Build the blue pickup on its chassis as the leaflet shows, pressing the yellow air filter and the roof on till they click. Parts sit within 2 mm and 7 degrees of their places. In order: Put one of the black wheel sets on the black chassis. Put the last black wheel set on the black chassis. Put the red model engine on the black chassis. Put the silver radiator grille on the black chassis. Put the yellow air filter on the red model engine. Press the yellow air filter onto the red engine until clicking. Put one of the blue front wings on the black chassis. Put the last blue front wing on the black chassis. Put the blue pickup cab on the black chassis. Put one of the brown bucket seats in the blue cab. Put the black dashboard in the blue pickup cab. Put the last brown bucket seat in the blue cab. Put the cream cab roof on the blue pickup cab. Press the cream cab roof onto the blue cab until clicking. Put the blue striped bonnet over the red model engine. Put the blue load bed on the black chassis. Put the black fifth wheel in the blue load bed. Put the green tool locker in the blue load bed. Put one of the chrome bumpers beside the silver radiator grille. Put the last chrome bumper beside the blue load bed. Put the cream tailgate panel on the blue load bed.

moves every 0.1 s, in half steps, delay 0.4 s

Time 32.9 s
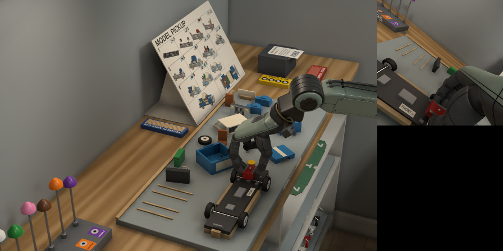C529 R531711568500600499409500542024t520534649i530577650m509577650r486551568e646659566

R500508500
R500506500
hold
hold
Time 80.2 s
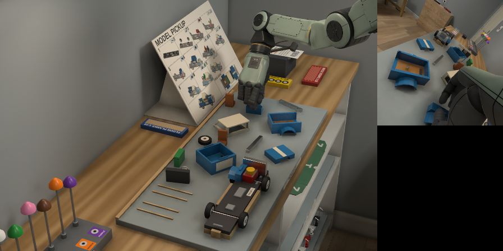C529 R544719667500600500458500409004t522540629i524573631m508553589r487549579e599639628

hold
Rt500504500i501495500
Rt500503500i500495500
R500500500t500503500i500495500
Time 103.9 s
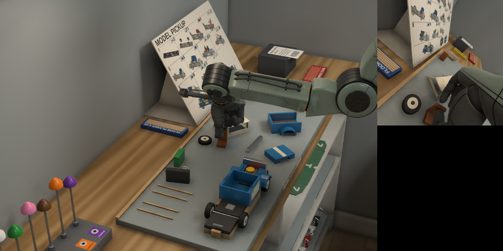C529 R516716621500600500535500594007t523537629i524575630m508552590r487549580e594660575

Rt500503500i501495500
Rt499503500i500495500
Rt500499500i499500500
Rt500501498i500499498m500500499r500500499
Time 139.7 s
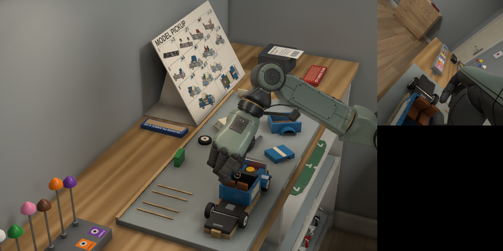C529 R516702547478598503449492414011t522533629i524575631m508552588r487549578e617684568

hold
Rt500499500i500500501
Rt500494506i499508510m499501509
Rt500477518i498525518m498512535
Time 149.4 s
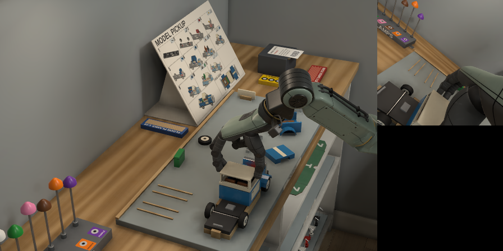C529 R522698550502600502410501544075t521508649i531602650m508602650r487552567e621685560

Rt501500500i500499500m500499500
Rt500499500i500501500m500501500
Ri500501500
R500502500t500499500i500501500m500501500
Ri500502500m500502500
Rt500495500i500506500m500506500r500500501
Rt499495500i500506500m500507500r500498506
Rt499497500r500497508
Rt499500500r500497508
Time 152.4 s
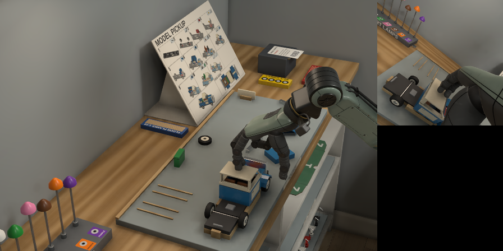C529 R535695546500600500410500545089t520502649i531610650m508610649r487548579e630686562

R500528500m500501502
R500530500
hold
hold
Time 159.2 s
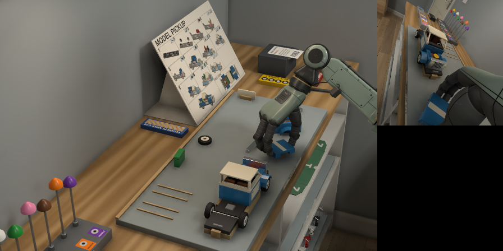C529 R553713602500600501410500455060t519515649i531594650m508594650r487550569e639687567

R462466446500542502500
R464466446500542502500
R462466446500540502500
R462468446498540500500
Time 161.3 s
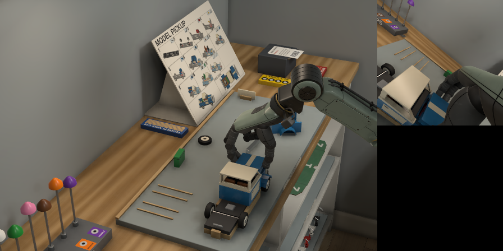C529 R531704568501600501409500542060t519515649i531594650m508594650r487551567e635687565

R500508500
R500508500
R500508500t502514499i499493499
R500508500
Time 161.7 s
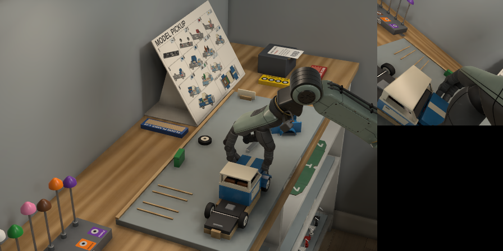C529 R530705568501600502410500543060t519515649i531594650m508594650r487551567e635687565

R500506500
R502504500
hold
R500500500
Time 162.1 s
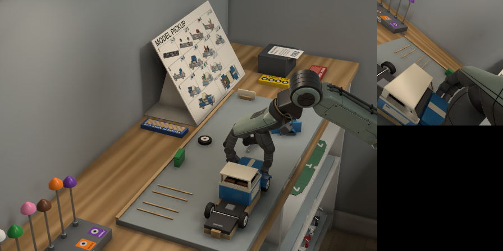C529 R530707568501600502410500543060t520515649i531594650m508594650r487551567e636687565

hold
hold
Rt501509500i500496500m500496499
Rt500502500i500499500m500499500
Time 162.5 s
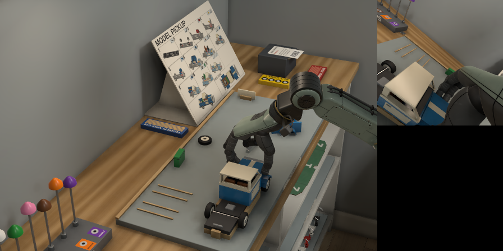C529 R530708568501600502410500543060t520515649i531594650m508594650r487551567e637687565

Rt500499500i500501500m500501500
R500502500
Rt500499500i500501500m500501500
Ri500501500m500501500
Rt500496500i500504500m500504500
Rt500494500i500507500m500508500r500498504
Rt500496500m500507500r500499506
Rt500499500r500499506
Rt500502500r500499507
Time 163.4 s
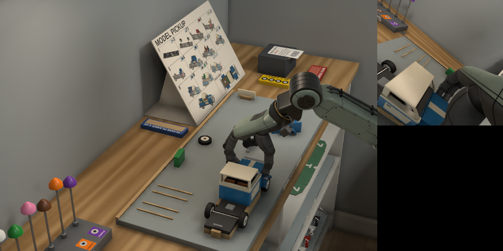C529 R530708568501600502410500543065t520512649i531596650m508596650r487551567e637687565

Rr500499506
Rr500499505
hold
hold
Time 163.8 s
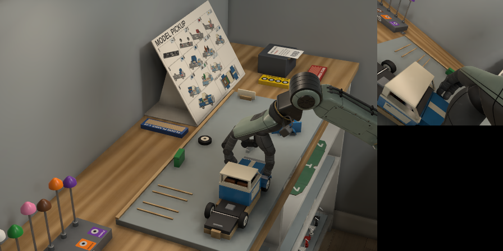C529 R530708568501600502410500543076t520508649i531602650m508603650r487550573e637687565

R500474500r500500501
R500448500
R500434500
R500434500
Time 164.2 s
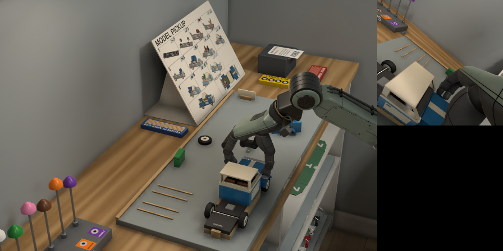C529 R530708568501600502410500543074t520509649i531602650m508603650r487549579e637687565

R500456500
hold
R500498500
hold
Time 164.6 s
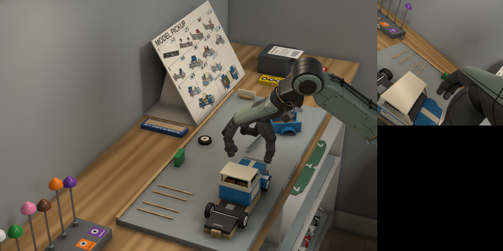C529 R530697568500600502410500543074t520509649i531602650m508603650r487549580e632687565

R500500504t500502500i500498500m500498500
R505506522500496500500t500505500i500495500m500495500
R514510547500490500500t500508500i500491500m500491500
R521512571500486500500t499511500i500489500m500489500
R527516583500484500500t499511500i500489500m500489500
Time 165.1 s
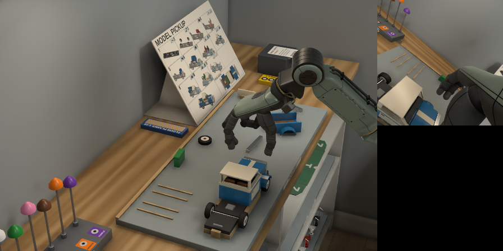C529 R530693568501600502410500543074t520509649i531602650m508603650r487549580e628686565

R525516579500486500500t500510500i500489500m500489500
R523514571500486500500t500509500i500489500m500489500
R519512567500486500500t500509500i500489500m500489500
R521514567500488500500t500510500i500489500m500489500
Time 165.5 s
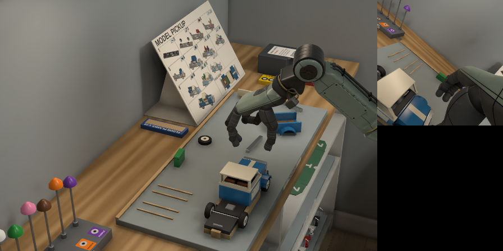C529 R533695577501600502407500537059t520517649i531594650m508595650r487549580e633687566

R521514569500488500500t500511500i500494500m500494500
R521514569500486500500t500501499i499499499m500498499
R519512567500486500500t500504498i499496499m500496498r500500499
R519512567502488500500t500501500i500499500m500498500r500499500
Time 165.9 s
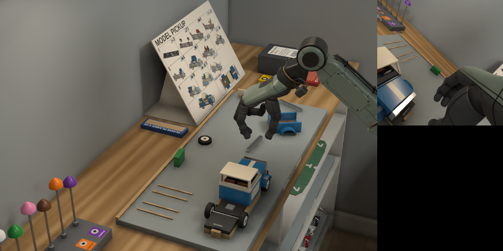C529 R538698594501600501403500526033t519528649i531580650m508581650r487549580e637687567

R519512569502488500500t500501500i500501500m500499500
R521514567500486500500t500505499i500499499m500499499r500500498
R521514567500486500500t501511497i499495499m499495498r500500496
R521512567500488498500t501511497i499494499
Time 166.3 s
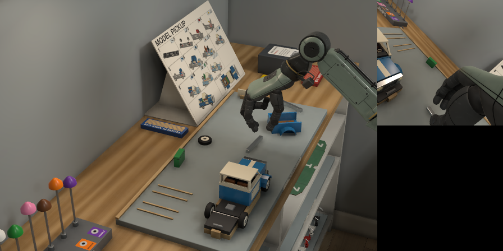C529 R543701610500600500401500514018t520536648i530573649m508573649r487549579e635687569

R519512567500488498500m500496499r500500496
R517512563500488500500t499492503i501504501m501504502r500500504
R516510555500488500500t499492503i501503501m501504502r500500504
R514508545500490498500t499492503i501504502m500505502
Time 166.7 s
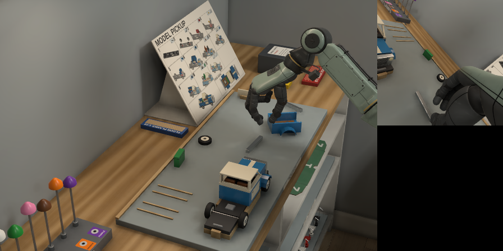C529 R547704624500600500400500505011t520541647i530572649m508572648r487548578e632686573

R511506534500494498500i500502501
R507504524502496500500m500501500
hold
hold
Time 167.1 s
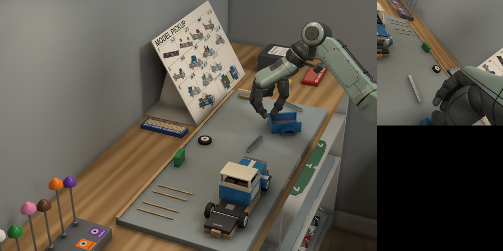C529 R551707637500600500400500495011t520541648i530571649m508571649r487548578e628685582

R500500500
R500500500
R500502500
R500518500
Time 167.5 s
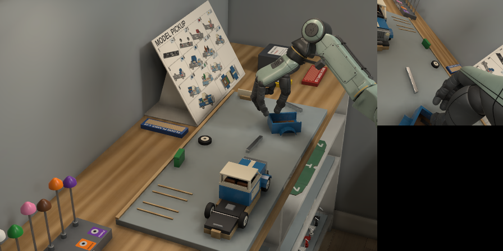C529 R553708643500600500400500492016t519539649i530573650m508573650r487548579e627684585

R498534500
R498536500
R500532500
R502520500
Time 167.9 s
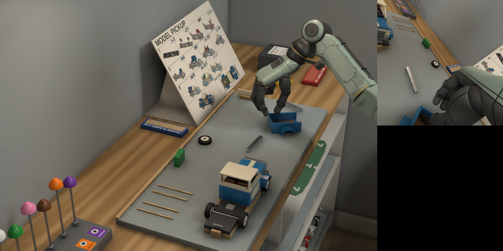C529 R553708643500600501400500492016t519539649i530573650m508573650r487548579e627684585

hold
hold
Rt500503500i500497500m500499500
Rt500506500i500494500m500495500
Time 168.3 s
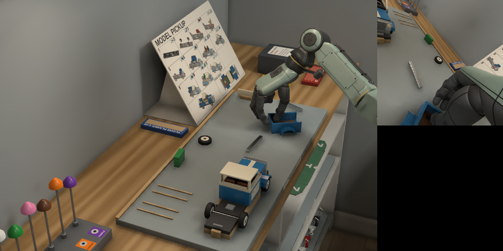C529 R553716643500600500400500492016t519539649i530573650m508573650r487548579e628685583

hold
Rt500505500i500494500m500495500
Rt500505500i500494500m500495500
Rt500505500i500494500m500495500
Rt500500499i500498499m500495500
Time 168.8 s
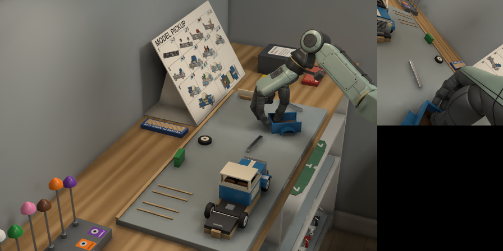C529 R553716643500600501400500492011t519541649i530571650m508572650r487548579e629685583

Rt501508498i499495498m499498499
Rt502520493i498490496m499493496r500501497
Rt504531487i497485494m499489493r500500496
Rt504532485i496484493m499487492
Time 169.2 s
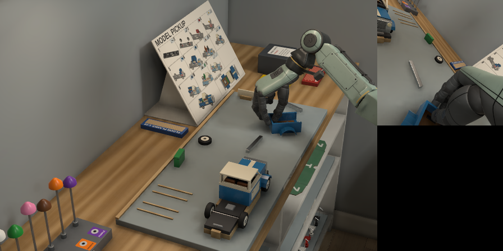C529 R553716643500600501400500492001t520545649i531565651m508566650r487548579e629685583

Rt504532485i495483492m498486492r500500497
Ri495483493r500500497
Rm499486493r500500497
Rr500501497
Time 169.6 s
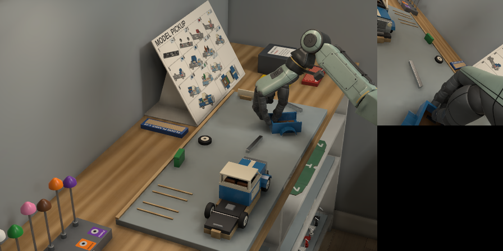C529 R553716643500600501400500492000t520547649i531564650m508565650r487549577e629685583

R500496500r500501497
R500482498
R500468498500504500500r500501497
R502466498500524500500
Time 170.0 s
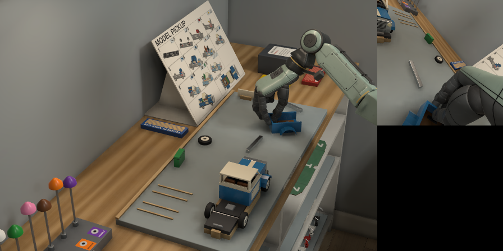C529 R553716643500600500400500492000t519547648i530564650m506565649r487549573e629685583

R508470494498546500500
R512480493500560500500t504532486r499502498
R512492493500566500500
R512500491500568500500
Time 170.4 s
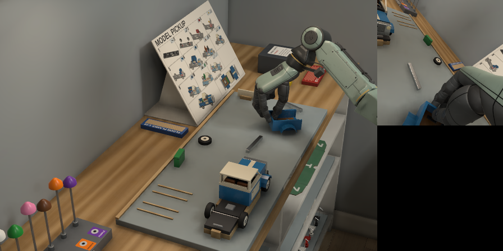C529 R553713643500600500400500493000t519547649i531563650m509565649r487550570e628685583

R512502493500568498500
R510502492502566498500
R510502492502566500500
R510504492500566500500
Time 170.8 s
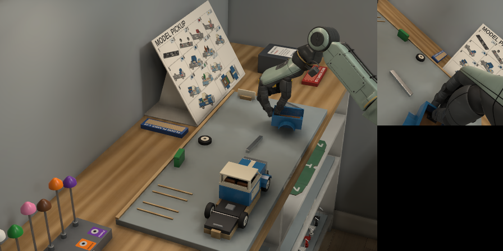C529 R555708642500600500406500534000t519547649i531563650m509565649r486552567e633686574

R510504490500564498500
R510506492500562498500
R508512494500556500500
R506524496500538500500
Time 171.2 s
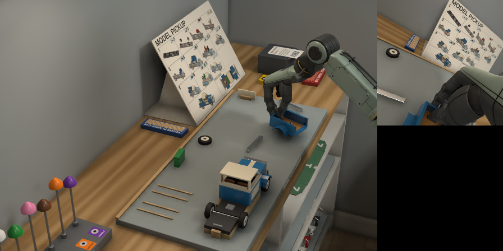C529 R557709640500600500435500576000t519547649i530563650m509565649r486552567e639687567

R504536498498516498500
R502528498
R500510500
hold
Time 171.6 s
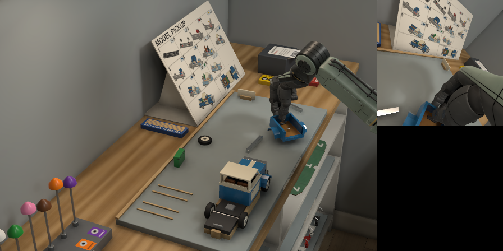C529 R560711638499600500477499597000t519547649i530563650m509565649r486552567e638687567

hold
R500500500t503520493i498490496m498491496
Rt500503499i500498499m500498499
Rt500499500i500501500m500501500
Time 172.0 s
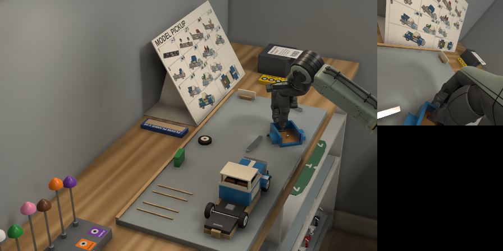C529 R560716638500600500484500599000t519547649i530563650m509565650r486552567e639687567

hold
Ri499501500m500501500
Rt500500499i500501500m500501500
Rt500497500i499504500m500504500
Rt500494499i500509499m500507499r500498505
Ri500506500m500505500r501496508
Rt500498500i501503500m499502500r501497509
Rr500499507
Rr500500505
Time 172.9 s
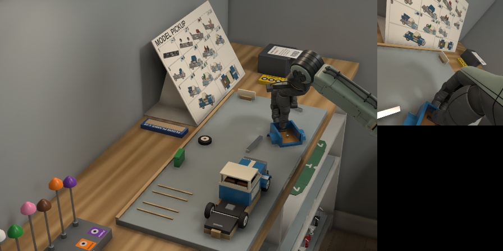C529 R560716638500600500483500599004t519544649i530566651m509568650r486552567e639687567

hold
hold
R500476500t500498500i500503500m500502500r500500501
R500454498500498500500t500494500i500506500m500506500
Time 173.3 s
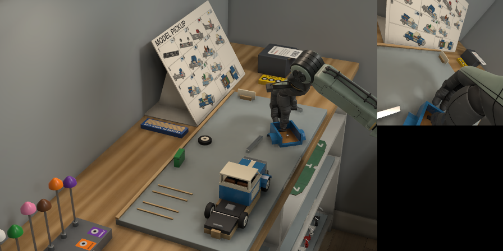C529 R560716638500600500483500599013t519540649i531572650m508572650r487549576e639687567

R500454494500484500500t500491500i500509500m500509500
R503466488500468500500t501489500i500511500m500511500
R503480484500460500500t501489500i500511500m500511500
R503492482500458500500t500489500i500512500m500511500
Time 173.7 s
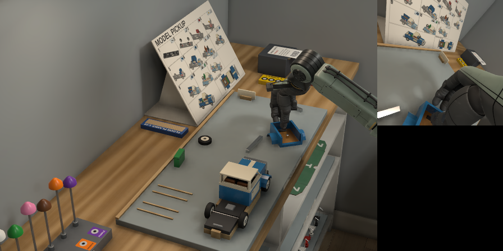C529 R560714638500600500483500599013t519540649i531572650m508572650r487549579e638687567

R503498484500458500500t500489500i500511500m500511500
R503500484500458500500t500488500i500511500m500511500
R503502484500458502500t500488500i500511500m500511500
R505502484500458502500t500489500i500511500m500511500
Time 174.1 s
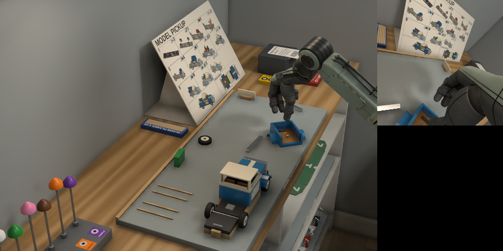C529 R560706636500600500464500593037t520528649i531584650m508584650r487549580e639687566

R505500486500458500500
R503500486498460500500
R503502484498460500500
R503502484500460500500
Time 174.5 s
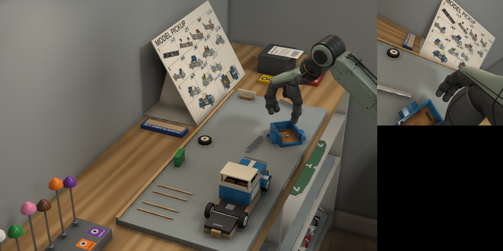C529 R561706632500600500436500577064t519515649i531598650m508598650r487549580e643687563

R503500484500458500500
R503500484500458500500
R503502486498460500500
R503502486498460500500
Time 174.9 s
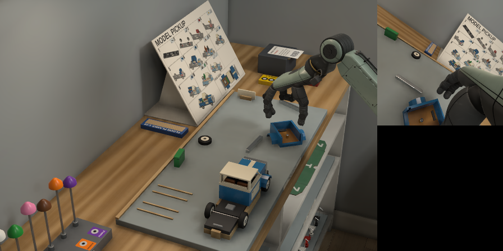C529 R562706629500600500415500553078t519508649i531605650m508605650r487549580e644687562

R503500484500460500500
R503500484500460500500
R503502488498464500500
R502502490498472498500
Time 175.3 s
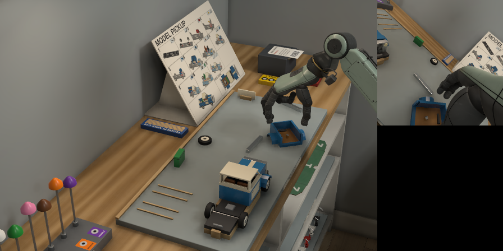C529 R562707625500600500403500524079t519508649i531605650m508605650r487549580e642687563

R502500492498478498500
R500500494500484500500
R500500496
hold
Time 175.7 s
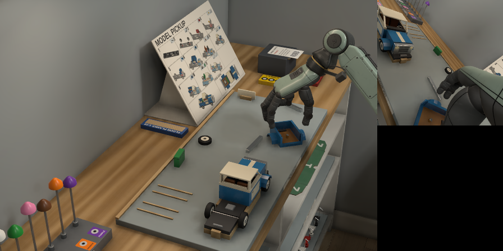C529 R563707622500600501400500493079t519508649i531605650m508605650r487549580e639687567

hold
hold
R502510500498496500500
R504522500498494500500
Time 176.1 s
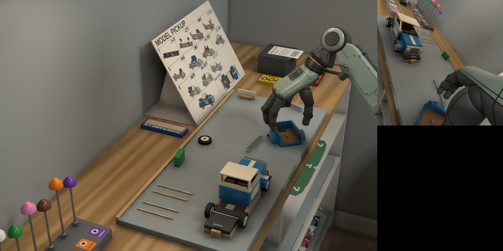C529 R563707621500600501402500482079t519508649i531605650m508605650r487549580e638687569

R504524500500494500500
R502522500
R500524500
R500524500
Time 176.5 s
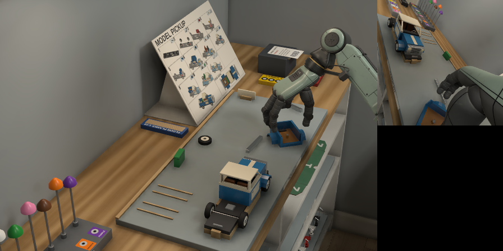C529 R563708621500600500402500480079t519508649i531605650m508605650r487549580e638687569

R500516500
hold
hold
Rt500502500m500498501
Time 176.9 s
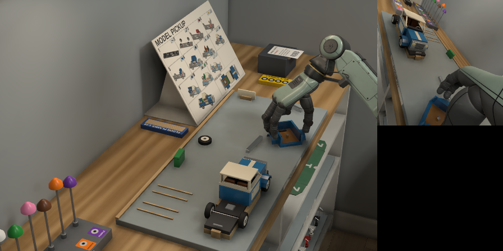C529 R564714621500600500402500478079t519508649i531605650m508605650r487549580e639687568

R500498500t500505500i500497500m500495501
Rt500505500m500495500
Rt500504500i500497500m500495500
Rt500504500i500496500m500495500
Rm500495500
Rt500498500i500496500m500495500
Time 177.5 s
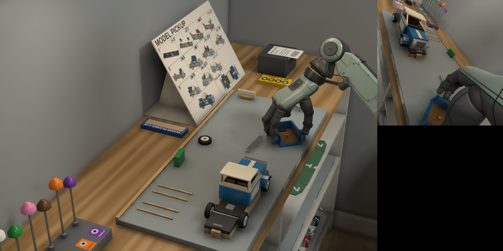C529 R564715621500600500402500478076t519509649i531605650m508604650r487549580e639687567

Ri500496500m500500499
Ri500496500
Ri500495500
Ri500495500
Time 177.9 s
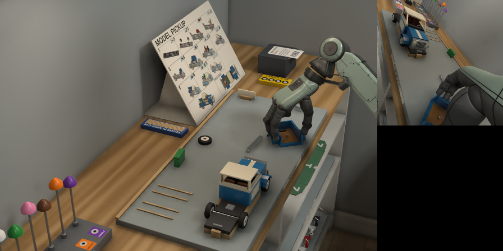C529 R564715621500600500402500478067t519513649i531600650m508597650r487549580e639687567

Rt500504500i500498499m500498500
Rt501515499i499495499m500494499r500500497
Rt502525497i499491498m500489498r500500496
Rt502526497i499488499m500489498
Rt501527496i499485498m499487498r500500497
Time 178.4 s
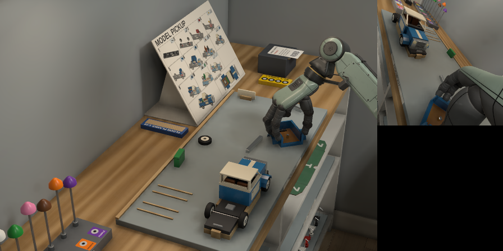C529 R564715621500600500402500478067t519510649i531595650m508598649r487549580e639687567

Ri499484498m499486498r500500497
Rr500500497
Rr500501497
Rr500501497
hold
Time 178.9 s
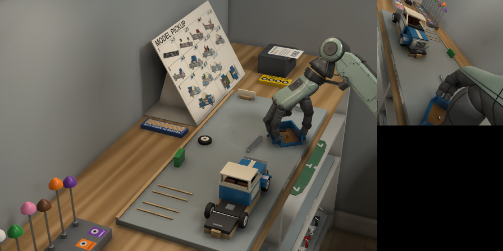C529 R564715621500600500402500478062t520514649i531595650m508595649r487549575e639687567

R500496500i498486498r500501497
R500482500
R498466498
R487454479500504500500r500501498
